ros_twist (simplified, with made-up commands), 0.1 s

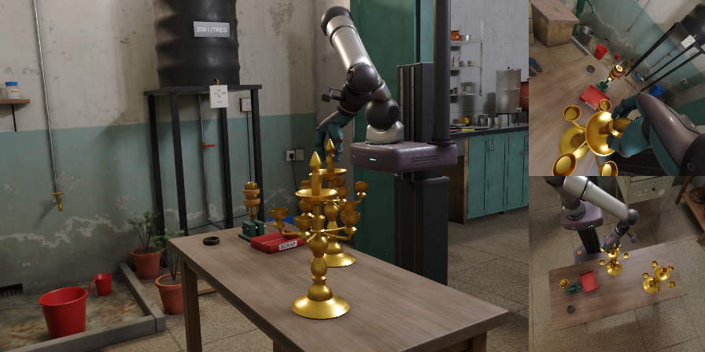R 381 216 305, 0 0 -100, 26 -97 0, 31, tips 14 24 124, 24 69 125, 7 69 124, -10 41 57, -22 41 52. Base. Camera 1010 1392 462, -34 -93 -15, -94 35 -5

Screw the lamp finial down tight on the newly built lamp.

twist: {linear: {x: 0.009, y: 0.002, z: -0.001}, angular: {x: -0.01, y: -0.02, z: 2.16}}
gripper: {position: 0.033}
thumb: {thumb_x: 0.000, thumb_y: 0.000, thumb_z: 0.000}
index: {index_x: 0.001, index_y: 0.010, index_z: 0.000}
middle: {middle_x: 0.000, middle_y: 0.000, middle_z: 0.000}
ring: {ring_x: 0.004, ring_y: -0.006, ring_z: 0.017}
little: {little_x: 0.003, little_y: 0.002, little_z: 0.013}
cmd_vel: {linear: {x: 0.000, y: 0.000}, angular: {z: 0.00}}
